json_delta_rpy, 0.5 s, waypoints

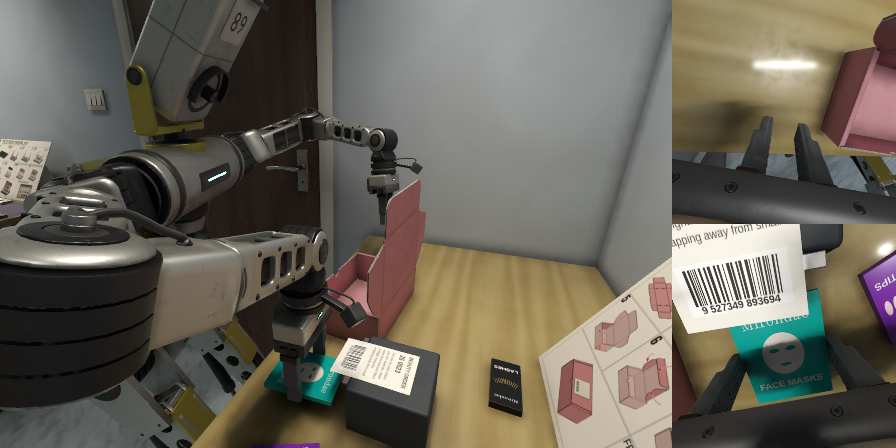R 314 -182 39, 1 0 -100, -21 -98 0, 84. L 442 275 137, 9 -18 -98, -35 -93 14, 24. Base. Camera 411 -591 436, -12 93 -34, 99 12 -1

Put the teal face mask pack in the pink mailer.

{"right": {"position": {"x": 25.6, "y": 65.4, "z": 74.5}, "rotation": {"roll": -0.3, "pitch": -0.9, "yaw": -0.6}, "grip": 0.70}, "left": {"position": {"x": -0.3, "y": 0.1, "z": 0.1}}, "base": {"forward": -0.3, "left": 0.0, "turn_left": 0.0}}
